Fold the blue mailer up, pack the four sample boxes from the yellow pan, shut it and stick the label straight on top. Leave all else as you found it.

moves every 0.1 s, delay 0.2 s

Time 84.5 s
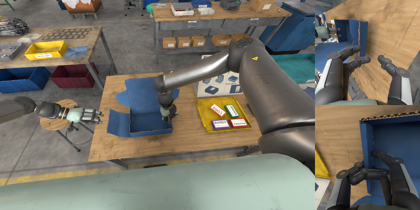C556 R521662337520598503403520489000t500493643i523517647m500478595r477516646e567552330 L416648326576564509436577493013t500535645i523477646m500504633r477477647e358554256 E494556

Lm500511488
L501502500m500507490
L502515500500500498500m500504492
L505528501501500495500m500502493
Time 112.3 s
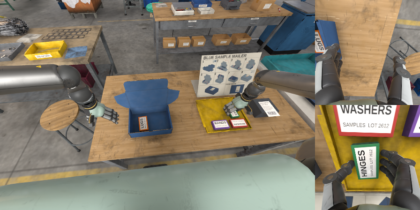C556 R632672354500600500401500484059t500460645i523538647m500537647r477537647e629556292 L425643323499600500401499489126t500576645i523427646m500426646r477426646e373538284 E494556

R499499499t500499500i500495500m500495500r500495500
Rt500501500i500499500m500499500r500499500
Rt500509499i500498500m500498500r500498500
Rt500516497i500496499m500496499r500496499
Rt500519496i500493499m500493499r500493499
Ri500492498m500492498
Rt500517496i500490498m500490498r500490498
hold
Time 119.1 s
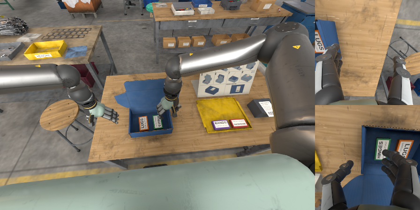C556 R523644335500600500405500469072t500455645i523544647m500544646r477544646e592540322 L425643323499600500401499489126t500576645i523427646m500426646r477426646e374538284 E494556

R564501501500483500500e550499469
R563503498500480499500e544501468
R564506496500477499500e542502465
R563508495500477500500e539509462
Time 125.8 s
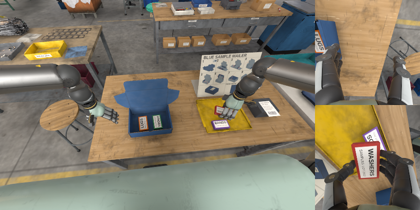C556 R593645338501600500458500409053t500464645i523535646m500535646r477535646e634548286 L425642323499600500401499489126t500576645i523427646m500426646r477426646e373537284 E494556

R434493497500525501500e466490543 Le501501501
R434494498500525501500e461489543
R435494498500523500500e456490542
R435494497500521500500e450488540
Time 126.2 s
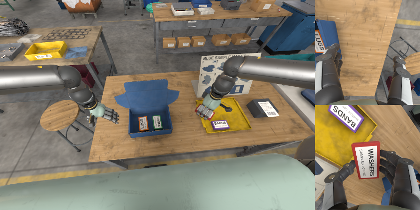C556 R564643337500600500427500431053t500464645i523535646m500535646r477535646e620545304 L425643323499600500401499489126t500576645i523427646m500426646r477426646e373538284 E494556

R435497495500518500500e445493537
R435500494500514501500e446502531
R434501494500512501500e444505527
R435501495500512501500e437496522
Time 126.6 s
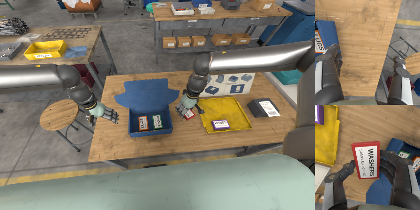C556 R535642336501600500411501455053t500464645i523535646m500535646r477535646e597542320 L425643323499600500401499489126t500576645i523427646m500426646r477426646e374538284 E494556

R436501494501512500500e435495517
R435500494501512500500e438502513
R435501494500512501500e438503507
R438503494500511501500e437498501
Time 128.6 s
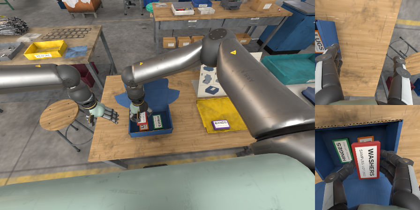C556 R477649331500600500401500490053t500464645i523535646m500535646r477535646e544545328 L426643323499600500401500489126t500576645i523427646m500426646r477426646e374537284 E494556

R502534498
R501530499
R501522499
R501514499
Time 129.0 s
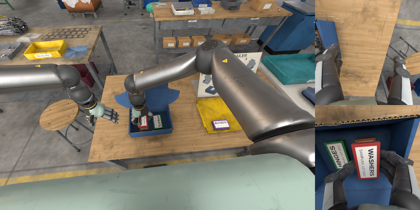C556 R477663331500600499401500490053t500464645i523535646m500535646r477535646e542555327 L426643323499600500401499489126t500576645i523427646m500426646r477426646e374537284 E494556

R501507498
hold
hold
Rt500513497i500493499m500493499r500493499
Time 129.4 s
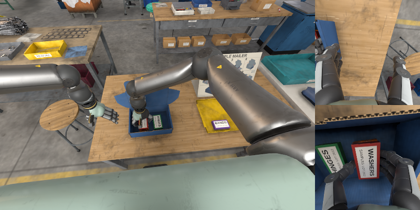C556 R477667331500600500401500490053t500464645i523535646m500535646r477535646e541558327 L426643323499600500401499489126t500576645i523427646m500426646r477426646e374537284 E494556

R501495499t500504500i500498500m500498500r500498500
R501476500t500499500i500501500m500501500r500501500e501484502
R501456500e505470503
R504450499i500501500m500501500r500501500e511468503
R511456499500499500500t500499500i500501500m500501500r500501500e516471502
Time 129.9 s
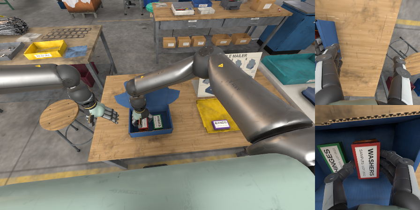C556 R477660331500600500401500490056t500463645i523536647m500536646r477536647e543550328 L426643323499600500401500489126t500576645i523427646m500426646r477426646e374537284 E494556

R530471501500495500500t500496500i500504500m500504500r500504500
R549485503500491499500t500493500i500507500m500507500r500507500
R561495504499489499500t500492500i500507500m500507500r500507500
R564497504499489500500i500505500
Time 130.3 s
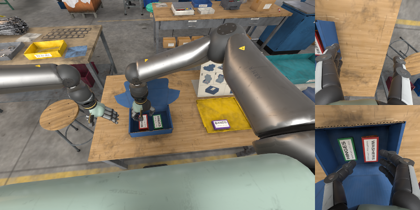C556 R487644332500600501401500484060t500461645i523538647m500538646r477538647e557540329 L426642323500600500401500489126t500576645i523427646m500426646r477426646e375537284 E494556

R565498504499489500500e558491492
R565499503500489500500e556490487
R563498503500489500500r500501500
R565498503500488499500
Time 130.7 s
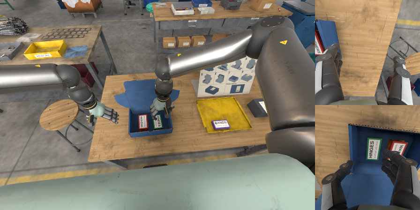C556 R514643334500600500405500468072t500455645i523544647m500544646r477544647e582536325 L425642323499600500401499489126t500576645i523427646m500426646r477426646e374538284 E494556

R564500503500488499500
R564502501500487500500
R563505497499479500500e549509468
R563508494500469499500e548513464
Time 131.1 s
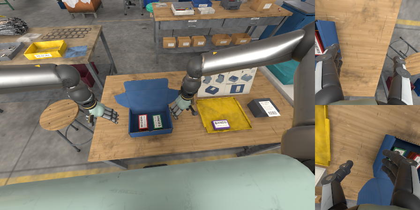C556 R542643336500600500413500451072t500454645i523544647m500544646r477544647e607536313 L425642323499600500401500489126t500576645i523427646m500426646r477426646e374537284 E494556

R561512492500464499500e544518462
R561513490500464499500
R562513490500464500500e535518456
R562513490500463500500
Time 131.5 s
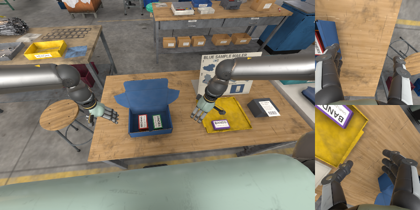C556 R570648333500600500444500417072t500454645i523544647m500544646r477544647e627543295 L425643323499600500401499489126t500576645i523427646m500426646r477426646e374538284 E494556

R561513489500463499500
R556512490500466499500
R534507494500479499500
R511502498
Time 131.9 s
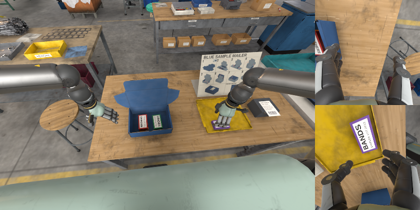C556 R597653329500600500496500400072t500454645i523544647m500544646r477544647e639549276 L425642323499600500401499489126t500576645i523427646m500426646r477426646e373537284 E494556

R500499500
hold
hold
hold
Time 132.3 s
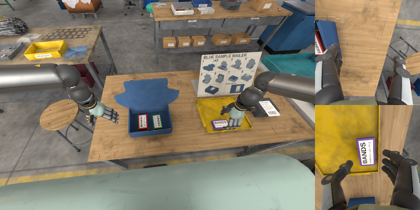C556 R603655328500600500508500400072t500454645i523544647m500544646r477544647e640549274 L425642323499600500401499489126t500576645i523427646m500426646r477426646e373537284 E494556

R499499499
R498499499
hold
hold
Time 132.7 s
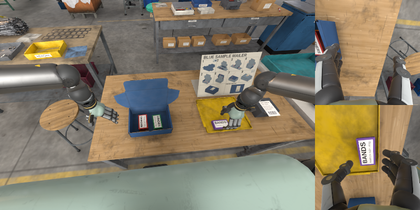C556 R603655328500600500508500400072t500454645i523544647m500544646r477544647e639549275 L425642323499600500401499489126t500576645i523427646m500426646r477426646e373537284 E494556

hold
R501514499
R502528499e496511508 Le500500501
R501530499e496515508
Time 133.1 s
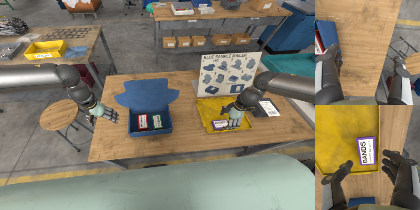C556 R603655328500600500508500400072t500454645i523544647m500544646r477544647e639549275 L425642323499600500401499489126t500576645i523427646m500426646r477426646e373537284 E494556

R500524499e496508509
R499512505501499500500e496505508
R499503509e495500511
R498500510e494500512
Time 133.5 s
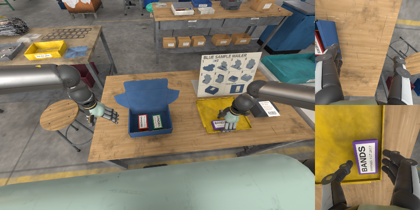C556 R603668329500600499508499400072t500454645i523544647m500544646r477544647e637554279 L425643323499600500401499489126t500576645i523427646m500426646r477426646e373538284 E494556

R499499512
R499504506
R499507502
hold
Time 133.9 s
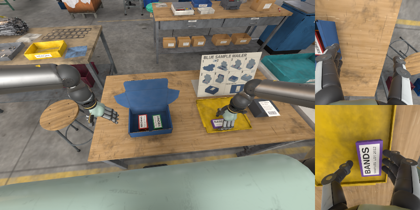C556 R603669334500600500509500400072t500454645i523544647m500544646r477544647e636554283 L425642323499600500401499489126t500576645i523427646m500426646r477426646e373538284 E494556

R500500498
hold
hold
R499500499t500502500i500498500m500498500r500498500
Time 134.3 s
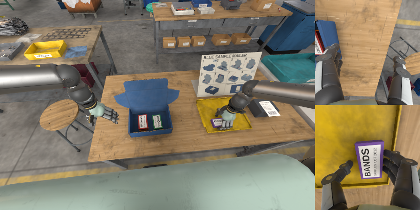C556 R603670334500600500509500400072t500454645i523544647m500544646r477544647e635555283 L425642323499600500401499489126t500576645i523427646m500426646r477426646e373538284 E494556

R499501499t500505500i500495500m500495500r500495500
Rm500495500
R500500500t500505500i500495500m500495500r500495500
Rt500505500i500495500m500495500r500495500
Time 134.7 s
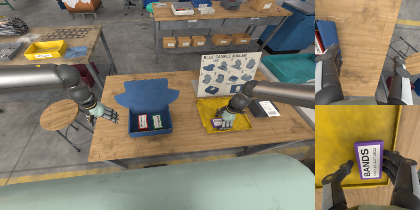C556 R603671334500600500509500400066t500457645i523541647m500541646r477541647e635555283 L425642323499600500401499489126t500576645i523427646m500426646r477426646e373538284 E494556

Rt500505500i500495500m500495500r500495500
Rt500505500i500495500m500495500r500495500
Rt500505500i500495500m500495500r500495500
Rt500500499i500499500m500499500r500495500
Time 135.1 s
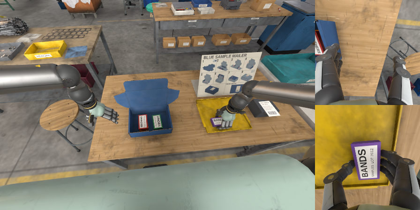C556 R603671334500600500509500400056t500462645i523536647m500536647r477536647e635555283 L425642323499600500401499489126t500576645i523427646m500426646r477426646e373538284 E494556

Rt500506499i500498500m500498500r500498500
Rt500513498i500495499m500495499r500495499
Rt500519497i500492499m500492499r500493499
hold
Rt500517496i500490498m500490498r500490498
R499495499
R497478500
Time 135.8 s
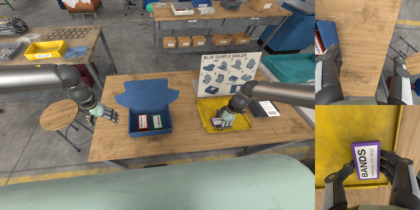C556 R603671334500600500509500400053t500464645i523535647m500535646r477535647e635555283 L425642323499600500401499489126t500576645i523427646m500426646r477426646e373538284 E494556

R494460501
R490453501
R484456501500503500500
R471467501500515500500
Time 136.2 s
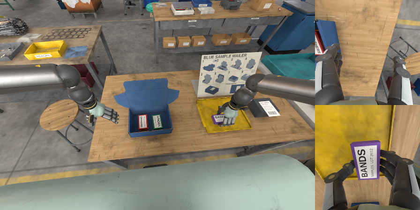C556 R600657334500600500509500400053t500464645i523534646m500534646r477534647e637551280 L425642323499600500401499489126t500576645i523427646m500426646r477426646e373538284 E494556

R457478502500528500500e486491526 Le501499501
R446485502499535500500
R441489502500537500500
R439491501500537500500
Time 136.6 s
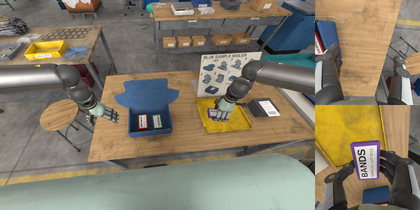C556 R583646336500600500473500404053t500464645i523534646m500534646r477534646e632548289 L425642323499600500401499489126t500576645i523427646m500426646r477426646e373537284 E494556

R439491500500537501500e463490542
R440491500500537501500e458487541
R439492500500536500500e454488540
R439496498500529500500e450491537
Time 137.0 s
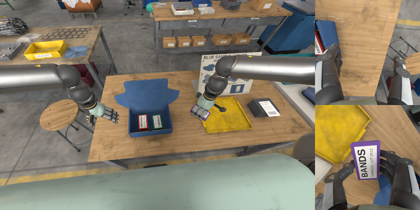C556 R556643336500600500426500433053t500464645i523534646m500534646r477534646e617544306 L425643323499600500401499489126t500576645i523427646m500426646r477426646e374537284 E494556

R439498498501521500500e448496533
R439501496500518501500e448503528
R440502495500517501500e445503524
R441502496500516501500e443496520
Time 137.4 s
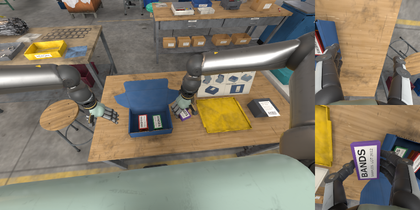C556 R529642335501600500407500464053t500464645i523534646m500534646r477534646e595542321 L425643323499600500401499489126t500576645i523427646m500426646r477426646e374537284 E494556

R442504496501516501500e443499515
R451511496501512500500e450511510
R464517496500508500500e462517506
R481511498500504501500e481509503
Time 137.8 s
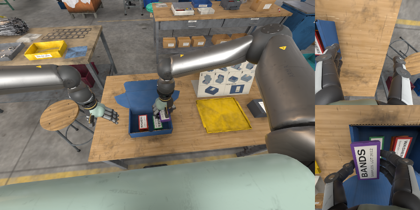C556 R505645334501600500401501486053t500464645i523534646m500534646r477534646e571543328 L425642323499600500401499489126t500576645i523427646m500426646r477426646e374537284 E494556

R496503498
L502499498500500500500
R502499499
R501501500
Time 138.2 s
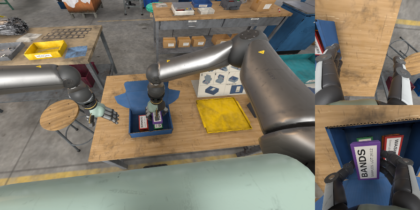C556 R499649333500600500401500489053t500464645i523534646m500534646r477534646e566547329 L425643323500600500401500489126t500576645i523427646m500426646r477426646e374538284 E494556

R501514500
R501528499
R501533498
R501530499
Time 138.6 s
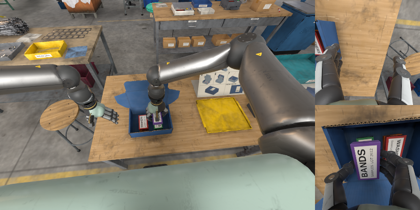C556 R499656334500600499401500489053t500464645i523534646m500534646r477534646e565551329 L425643323500600500401500489126t500576645i523427646m500426646r477426646e374538284 E494556

R502523499
R501514499 L501499499
R501507499
hold
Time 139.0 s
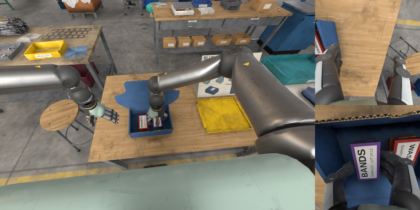C556 R499667334500600500401500489053t500464645i523534646m500534646r477534646e563558329 L425643323500600500401500489126t500576645i523427646m500426646r477426646e374538284 E494556

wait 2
R501499499
R502499499
hold
R502499499
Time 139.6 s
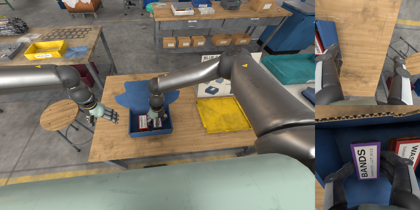C556 R500668334500600500401500489053t500464645i523534646m500534646r477534646e563559329 L425643323500600500401500489126t500576645i523427646m500426646r477426646e374538284 E494556

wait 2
Rt500513497i500493499m500493499r500493499
Rt500505500i500498500m500498500r500498500
Rt500499500i500501500m500501500r500501500
hold
R501499499i500501500m500501500r500501500
Rt500499500i500501500m500501500r500501500
Rt500497500i500503500m500503500r500503500
Rt500493500i500506500m500506500r500506500
R501497499i500506500m500506500r500506500 L501498499
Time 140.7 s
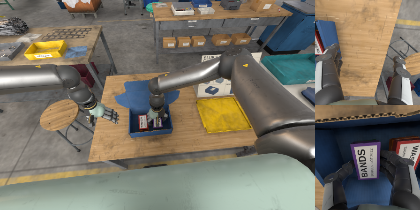C556 R500667334500600500401500489058t500461645i523537646m500537646r477537647e563559329 L425643323500600500401500489126t500576645i523427646m500426646r477426646e374538284 E494556

R501492499t500496500e498491500 L501492499e501495501
R501485499e498483500 L501484499e501487501
R501478499e499479500 L501477499e501480501
R501473498i500501500r500501500e500477500 L501473499e501477501
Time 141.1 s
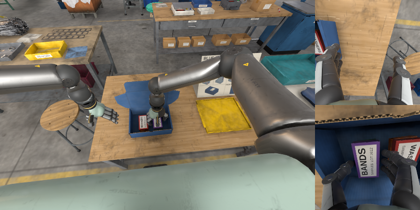C556 R500667334500600500401500489069t500456645i523542646m500542646r477542647e563557329 L425642323500600500401500489126t500576645i523427646m500426646r477426646e374538283 E494556

R501473499e500476500 L502473499e501477501
R501477499e499479500 L502477499e501479502
R501479500e499480500 L501478499e501479502
R501478500e499479500 L501477500e501478502
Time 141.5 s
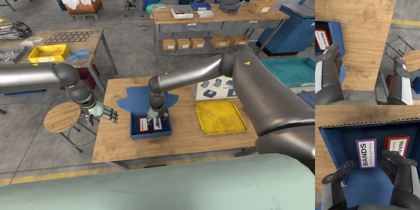C556 R500665333500600500401500489069t500456645i523543646m500542646r477543647e564557329 L425641323500600500401500489126t500576645i523427646m500426646r477426646e374537283 E494556

R501479499e498479500 L501479499e502479502
R501485498e498484500 L501485499e502483503
R501492499e498492500 L501492499e503490504
hold
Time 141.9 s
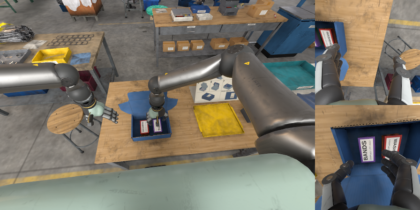C556 R500666333500600500401500489069t500456645i523543646m500542646r477543647e563557329 L425642323500600500401500489126t500576645i523427646m500426646r477426646e374537284 E494556

hold
hold
hold
R512486500500489500500t500501500i500499500m500499500r500499500 L505494501500511500500t500499500i500501500m500501500r500501500
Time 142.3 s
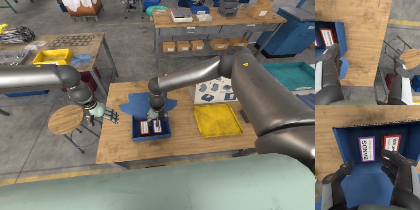C556 R500667333500600500401500489069t500456645i523543646m500542646r477543647e563557329 L425643323500600500401500489126t500576645i523427646m500426646r477426646e374537284 E494556

R523474501500478500500t500504500i500495500m500495500r500495500 L509490504500521500500t500495500i500505500m500505500r500505500
R527470502500475500500t500508500i500492500m500492500r500492500 L511488505500525500500t500492500i500508500m500508500r500508500
R527471502500475500500t500511500i500489500m500489500r500490500 L511489505499526500500t500490500i500510500m500510500r500510500
R526471503500475500500t500512500i500489500m500489500r500489500 L509490505499525500500t500490500i500510500m500510500r500510500
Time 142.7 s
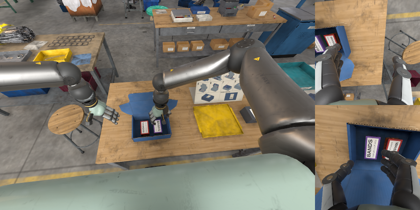C556 R507658334500600500407500464062t500459645i523539646m500538646r477539647e571549328 L428640325500600500401500515122t500571646i523432647m500431647r477432647e376535286 E494556

R526471503500474500500t500512500i500488500m500488500r500488500e523472493 L509489506500525500500t500492500i500510500m500510500r500511500
R525471502500474500500t500502500i500499500m500499500r500499500 L509489506500525499500t500493499i500511500m500511500r500511500
R524472503500475500500t500510497i500495499m500495499r500495499 L510490506500525499500t500494499i500511500m500511500r500511500e511489508
R522475506499475500500t500502500i500499500m500499500r500498500 L511492508500525500500t500493499i500511500m500511500r500511500
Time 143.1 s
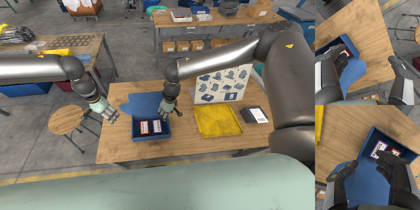C556 R518646336499600501428500431039t500470645i523527647m500527646r477527647e582537325 L432635328500600500414500552099t500561646i523444647m500444647r477445647e379532288 E494556

R519479511500474500500t500505500i500495500m500496500r500495500 L512493512500525500500t500493500i500511500m500511500r500511500
R513484517500474501500t500501500i500499500m500500501r500499500 L513495517500525499500t500492500i500512500m500512500r500512500
R508488522500475502500t500514495i500493498m500493498r500493498 L514497522501525498500t500491500i500512500m500512500r500512500
R504492526501475502500t500501500i500499500m500499500r500499500e497493499 L515500524501525497500t500490500i500512500m500512500r500512500
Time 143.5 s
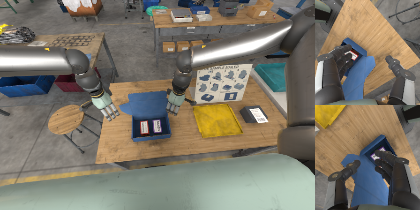C556 R526636341498600500460500408033t500474645i523525646m500525646r477525647e590530321 L437632334501600500440501580078t500553645i523458647m500458647r477458647e384529293 E494556

R501495529501474502500t500502500i500499500m500498500r500499500e494493501 L516501526501526497500t500490500i500512500m500512500r500512500
R500496530501474503500t500509498i500495499m500495499r500495499e491496502 L517501527501526497500t500490500i500512500m500512500r500512500
R501496528501476503500t500499500i500500501m500500501r500500501 L516501526502523497500t500490500i500505500m500505500r500505500
R501497517501485502500t500496502r500501501 L510500516502514498500t500489500i500505500m500505500r500505500
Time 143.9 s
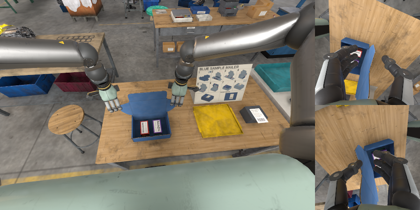C556 R527634354494600500498499400024t500480643i523522646m500522646r477522646e589527321 L444633345505600500476501597053t500543645i523472647m500472647r477472647e393528299 E494556

R500498504 L503498504501505499500t500489500m500503500
Rm500501500 Lt500488500m500503500
Lt500496499i500503499m500503499r500503499
Rt500499500 Lt500487496i500508498m500508498r500508498
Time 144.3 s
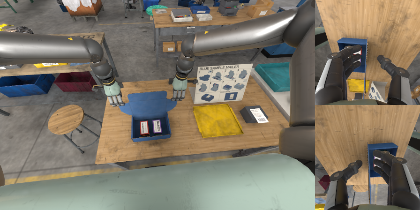C556 R527633358493600499511500401028t500477645i523522647m500522647r477522647e588526321 L446633349507600500489500599037t500531645i523477647m500477647r477477647e395528301 E494556

Lt500497500i500501500m500501500r500501500
R500500500 L501500500t500498500i500500501m500500501r500499500
Lt500500501i500496501m500496501r500496501
L500499499m500498500
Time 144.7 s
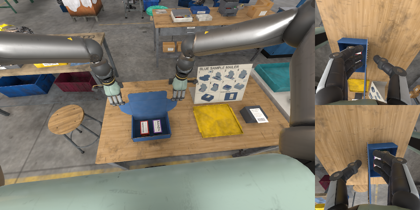C556 R527633358493600500511500401029t500476645i523522647m500522647r477522647e588527321 L446633350507600501489500599027t500525644i523480646m500480646r477480646e395528301 E494556

hold
hold
hold
R499510499t500504500i500496500m500497500r500496500 L501510499t500498500i500504500m500503500r500503500
R499521498t500505500i500495500m500495500r500495500 L502521498t500496500i500505500m500504500r500505500
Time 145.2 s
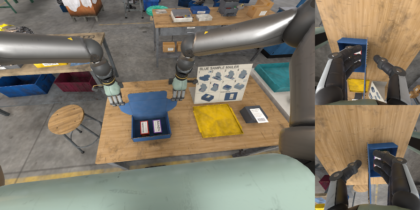C556 R527633358493600500511500401029t500476645i523522647m500522647r477522647e588527321 L446633350507600501489500599028t500524644i523477647m500478646r477478647e395528301 E494556

R499525498499500500500t500505500i500495500r500495500 L503525497i500505500m500504500
R498524499t500505500i500495500m500495500r500495500 L502524498t500496500i500505500m500504500r500505500e508513508
R499524499t500505500i500495500m500495500r500495500 L502524498500500500500t500496500i500505500m500504500r500505500
R499522498t500505500i500495500m500495500r500495500 L502522497t500496501i500505500m500504500r500505500
